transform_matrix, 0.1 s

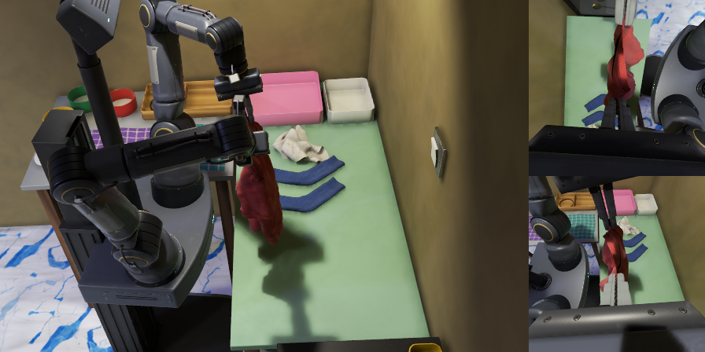R 329 -59 472, 0 67 -74, 99 10 9, 2. L 310 70 467, 19 -14 -97, -97 -15 -17, 4. Base. Camera 527 -1093 1368, -12 72 -68, 99 11 -6
right matrix: -0.135 0.991 0.002 0.329 0.734 0.099 0.672 -0.059 0.666 0.092 -0.740 0.472; gripper: 0.002
left matrix: 0.116 -0.974 0.194 0.310 -0.979 -0.145 -0.143 0.070 0.168 -0.173 -0.971 0.467; gripper: 0.004
base: 0.000 0.000 0.000

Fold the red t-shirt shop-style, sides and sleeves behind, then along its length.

right matrix: -0.136 0.991 0.002 0.329 0.734 0.100 0.672 -0.059 0.666 0.093 -0.740 0.472; gripper: 0.000
left matrix: 0.114 -0.974 0.194 0.310 -0.979 -0.143 -0.143 0.070 0.167 -0.174 -0.971 0.467; gripper: 0.000
base: 0.000 0.000 -0.001
